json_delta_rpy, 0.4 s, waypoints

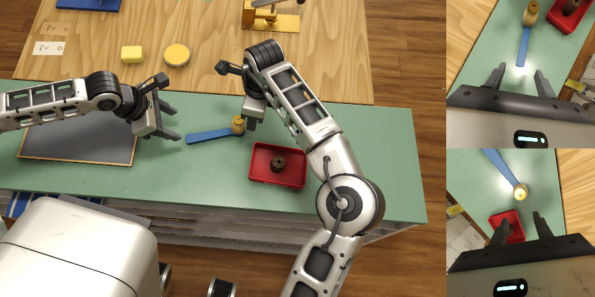R 538 -96 124, 1 0 -100, 100 0 1, 50. L 478 87 101, 24 -47 -85, -90 -45 0, 60. Base. Camera 140 -127 843, 38 10 -92, 26 -97 0

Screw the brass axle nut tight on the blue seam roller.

{"right": {"position": {"x": -1.9, "y": -11.3, "z": 5.0}, "rotation": {"roll": -0.1, "pitch": 0.2, "yaw": 0.1}}, "left": {"position": {"x": 0.0, "y": 0.5, "z": 0.8}, "rotation": {"roll": 0.0, "pitch": 0.1, "yaw": 0.0}}}
